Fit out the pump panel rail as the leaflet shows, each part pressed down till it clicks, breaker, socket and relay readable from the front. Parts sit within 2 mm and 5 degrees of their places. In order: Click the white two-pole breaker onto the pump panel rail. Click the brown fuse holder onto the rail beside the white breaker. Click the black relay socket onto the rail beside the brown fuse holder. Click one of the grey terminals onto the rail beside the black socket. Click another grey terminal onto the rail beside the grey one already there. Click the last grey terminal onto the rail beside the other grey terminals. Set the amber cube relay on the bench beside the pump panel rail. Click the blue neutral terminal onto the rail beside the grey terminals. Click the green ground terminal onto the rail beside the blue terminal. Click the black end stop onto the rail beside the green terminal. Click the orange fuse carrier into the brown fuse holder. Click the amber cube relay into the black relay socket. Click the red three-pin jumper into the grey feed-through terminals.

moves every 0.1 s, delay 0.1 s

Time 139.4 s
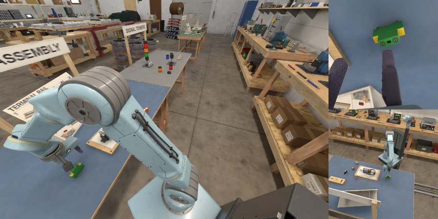C542 R397628297500600502473502404049e467536295

R498520494
R500512499
hold
R500501500
hold
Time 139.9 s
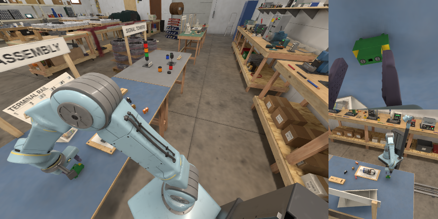C542 R396637292500600500482500402049e463539295

hold
R497502501
R495506502
R493513503500499499500
R493517504
R495515504
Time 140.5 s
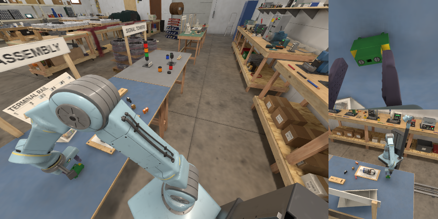C542 R393641293500600500483500402049e458542296

R499510502
R500505501
hold
hold
R500500500500500500460
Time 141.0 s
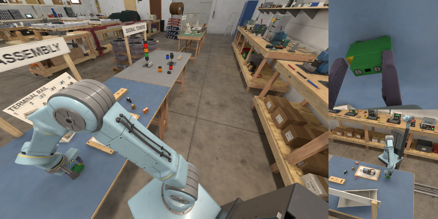C542 R393645294500600500483500402049e457543297

R500500500500500500460
R500500500500500500460
R500500500500500500464
hold
hold
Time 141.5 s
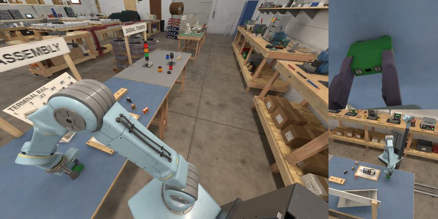C542 R393645294500600500483500402036e457543297

R500494500
R500486500
R501473503500499500500
R503464508500496500500
R508461520500490500500
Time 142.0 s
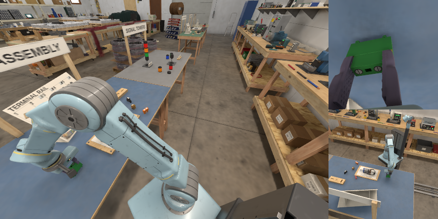C542 R393636295500600500484500401036e462539297

R514465532500485500500
R519475545500480500500
R521484553500476500500
R522489557500474500500
R523490556500474500500
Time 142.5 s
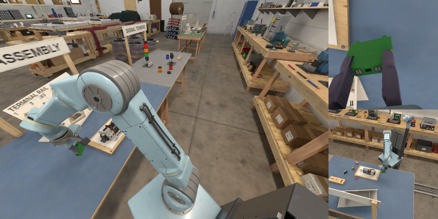C542 R401622315500600500515500401036e473535304

R523490556500474500500
R523490556500474500500
R522490556500475500500
R523490556500475500500
R522491556501474501500
